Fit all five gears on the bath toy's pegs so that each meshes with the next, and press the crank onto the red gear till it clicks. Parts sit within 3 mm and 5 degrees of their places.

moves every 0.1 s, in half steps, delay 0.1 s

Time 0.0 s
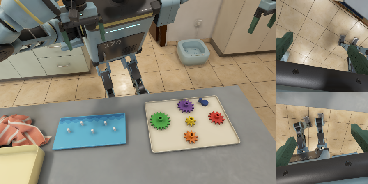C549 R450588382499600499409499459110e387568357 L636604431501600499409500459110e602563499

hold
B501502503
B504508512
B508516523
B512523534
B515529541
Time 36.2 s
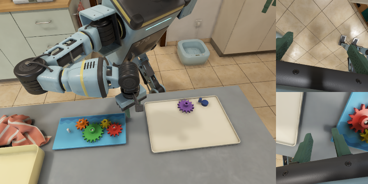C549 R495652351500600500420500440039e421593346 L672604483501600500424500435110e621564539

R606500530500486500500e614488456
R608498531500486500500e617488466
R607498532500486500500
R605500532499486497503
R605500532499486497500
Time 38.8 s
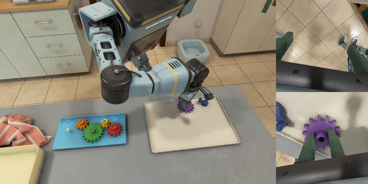C549 R551664368500600500438500422020e479597341 L672604483501600500424500435110e621563539

hold
hold
R500474500
R498446499
R484424496500502500500
R464420493500506500500
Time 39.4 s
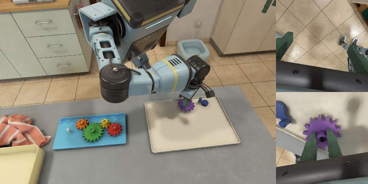C549 R551659368501600500438500422020e479594341 L672604483501600500424500435110e621563539

R435444485502512501500e434470489
R408478479502518501500e406484489
R394498476502522501500e392498493
R394500475500522500500e389500500
R394506476501520503500e389510507
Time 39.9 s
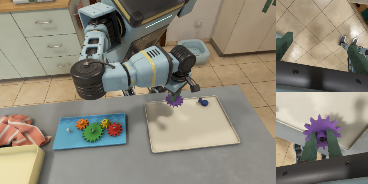C549 R532647363501600500428501430020e458587338 L672603482501600499424500435110e621562539

R396498475500520500500e385508518
R394502475502520501500e386510527
R395500473500522500500e386508538
R396502475500522500500
R396500475500520500500
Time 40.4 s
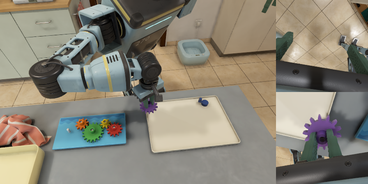C549 R500648356501600500415501447020e420591346 L672604483501600500424500435110e621563539

R394502475501520503500
R394502475499520502500
R396502475500520500500
R397502473500522500500
R397500473500522500500
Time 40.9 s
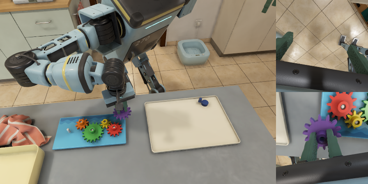C549 R475648350501600500407501463020e398595362 L672604483501600500424500435110e621563539

R395500473500520500500e439520586 Le500500500
R394502475500520500500e448522585
R396502475499522502500e459518579
R394502475499522502500e467514573
R397502473500520500500e474510565
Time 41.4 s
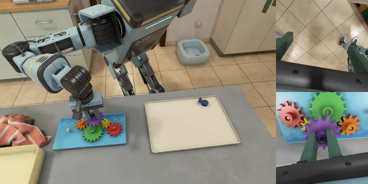C549 R446648343501600500402501482020e382600385 L672604483501600500424500435110e621563539

R401504475500522500500e483508553
R411506476499520502500e486506544
R434510483499514502500e492504529
R459514489
R482510496
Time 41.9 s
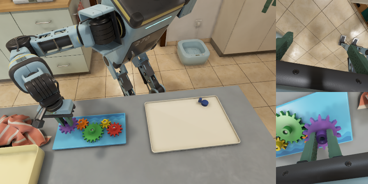C549 R422649337501600500400501500020e377602399 L672604483501600500424500435110e621563539

R496504499
hold
hold
R502512501500502500500
R502522501
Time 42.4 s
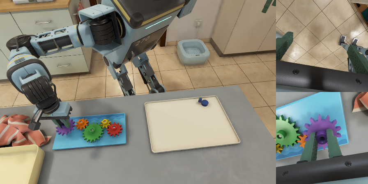C549 R419651336500600500400500500020e376602400 L672604483501600500424500435110e621563539

R500526500500502500500
R501522498
R500522500
R500526500
R500524500e501508503
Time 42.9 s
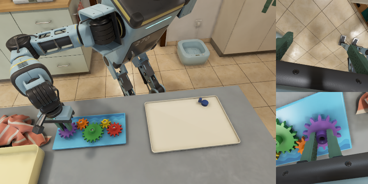C549 R419658336500600500400500501020e376601400 L672604483501600500424500435110e621563539

R500520500
R500512500
hold
hold
hold
R500506500501500498516
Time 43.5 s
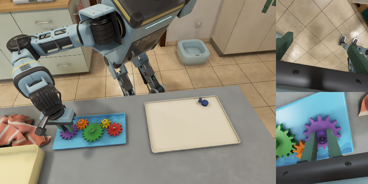C549 R419661336499600500400499501020e377602400 L672604483501600500424500435110e621563539

hold
hold
hold
R500488500
R500462500
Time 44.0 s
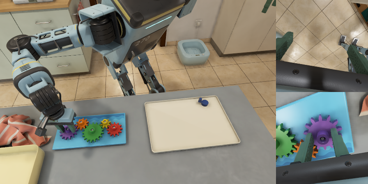C549 R420661336500600500400500501035e377602400 L672604483501600500424500435110e621563539

R524448504500496500500
R563456514500488500500e508500471
R594472521500482500500e515502452
R606488525500480500500e519494443
R608498526500478500503e527486431
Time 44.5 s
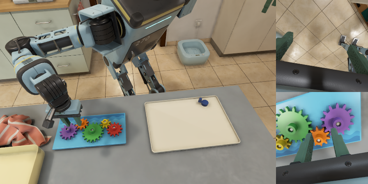C549 R434651339500600500400500492036e379601391 L672604483501600500424500435110e621563539

R608500526500478500500e534488425
R609500527501480498500e543486418
R610500525503480499500e554484411
R608500524502478501500
R608500524500478500500
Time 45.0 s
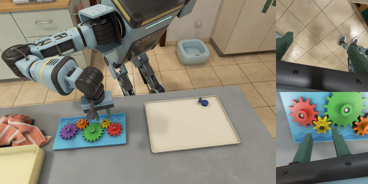C549 R461651346500600500403500475039e389598373 L672604483501600500424500435110e621563539

R609498527500478500500
R609498527500480500500
R608500524501480498503e601480426
R608500524501478498500e610480436
R608500524498478499500e614478443
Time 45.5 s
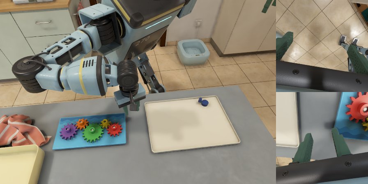C549 R490651353500600500410500456041e414593350 L672604483501600500424500435110e621563539

R608500524498480499500
R608498524500480500500
R610500525501478498500
R608500524501478498500
R608500524500478500500
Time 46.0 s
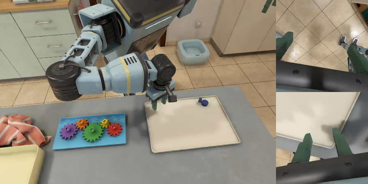C549 R520651359500600500421500439042e446589339 L672604483501600500424500435110e621563539

R608500524498480499500e616492504
R610500525499480497500e609490512
R610498525499478497503
R608500524500478500500
R606502524500478500500
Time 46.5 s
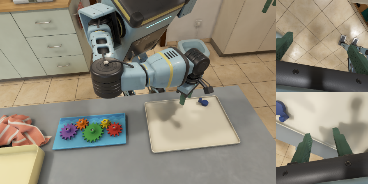C549 R550651366500600500435500424045e477588341 L672604483501600500424500435110e621563539

R603502520499478497500
R586504516499482497500
R558512510
R530512505499496497500
R511506500
